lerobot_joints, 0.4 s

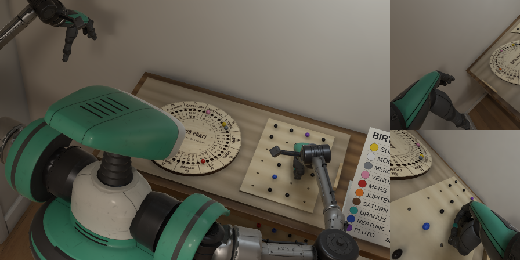R joints 84 61 -81 96 76 -48 10, 598 -238 13, 0 1 -100, 89 45 0, 3, tips 17 33 106, 18 58 107, 6 44 72, -9 40 64, -21 39 58. L joints 100 93 -53 116 91 -88 23, 431 397 286, 0 1 -100, -100 0 0, 96, tips 15 12 123, 21 -106 124, 4 -106 125, -13 -107 122, -28 -104 102. Torso joints 191. Base. Camera -614 -561 1414, 61 33 -72, 53 -85 5
{"right_j1.pos": 83.8, "right_j2.pos": 60.9, "right_j3.pos": -80.5, "right_j4.pos": 95.8, "right_j5.pos": 75.5, "right_j6.pos": -48.3, "right_j7.pos": 10.1, "right_grip.pos": 3, "right_thumb_x.pos": 17.4, "right_thumb_y.pos": 33.1, "right_thumb_z.pos": 106.0, "right_index_x.pos": 18.5, "right_index_y.pos": 57.6, "right_index_z.pos": 107.5, "right_middle_x.pos": 6.4, "right_middle_y.pos": 43.7, "right_middle_z.pos": 72.5, "right_ring_x.pos": -9.4, "right_ring_y.pos": 40.4, "right_ring_z.pos": 64.2, "right_little_x.pos": -20.9, "right_little_y.pos": 38.9, "right_little_z.pos": 58.1, "left_j1.pos": 100.2, "left_j2.pos": 93.5, "left_j3.pos": -53.3, "left_j4.pos": 116.2, "left_j5.pos": 91.2, "left_j6.pos": -88.2, "left_j7.pos": 23.1, "left_grip.pos": 100, "left_thumb_x.pos": 15.1, "left_thumb_y.pos": 12.0, "left_thumb_z.pos": 123.1, "left_index_x.pos": 21.1, "left_index_y.pos": -105.7, "left_index_z.pos": 124.2, "left_middle_x.pos": 4.0, "left_middle_y.pos": -106.2, "left_middle_z.pos": 125.3, "left_ring_x.pos": -12.5, "left_ring_y.pos": -106.9, "left_ring_z.pos": 121.6, "left_little_x.pos": -28.1, "left_little_y.pos": -104.4, "left_little_z.pos": 102.2, "t1.pos": 191.0, "forward.pos": 0.0, "left.pos": 0.0, "turn_left.pos": 0.0}

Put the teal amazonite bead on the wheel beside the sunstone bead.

{"right_j1.pos": 84.7, "right_j2.pos": 61.1, "right_j3.pos": -79.8, "right_j4.pos": 96.4, "right_j5.pos": 76.0, "right_j6.pos": -49.9, "right_j7.pos": 10.3, "right_grip.pos": 0, "right_thumb_x.pos": 17.5, "right_thumb_y.pos": 34.2, "right_thumb_z.pos": 105.0, "right_index_x.pos": 18.6, "right_index_y.pos": 54.6, "right_index_z.pos": 106.4, "right_middle_x.pos": 6.5, "right_middle_y.pos": 43.7, "right_middle_z.pos": 68.6, "right_ring_x.pos": -10.2, "right_ring_y.pos": 40.8, "right_ring_z.pos": 59.9, "right_little_x.pos": -20.9, "right_little_y.pos": 38.9, "right_little_z.pos": 54.5, "left_j1.pos": 100.2, "left_j2.pos": 93.5, "left_j3.pos": -53.3, "left_j4.pos": 116.2, "left_j5.pos": 91.2, "left_j6.pos": -88.1, "left_j7.pos": 23.1, "left_grip.pos": 100, "left_thumb_x.pos": 15.1, "left_thumb_y.pos": 12.0, "left_thumb_z.pos": 123.1, "left_index_x.pos": 21.1, "left_index_y.pos": -105.7, "left_index_z.pos": 124.2, "left_middle_x.pos": 4.0, "left_middle_y.pos": -106.2, "left_middle_z.pos": 125.3, "left_ring_x.pos": -12.5, "left_ring_y.pos": -106.9, "left_ring_z.pos": 121.6, "left_little_x.pos": -28.1, "left_little_y.pos": -104.4, "left_little_z.pos": 102.2, "t1.pos": 191.0, "forward.pos": 0.1, "left.pos": -0.2, "turn_left.pos": 0.0}
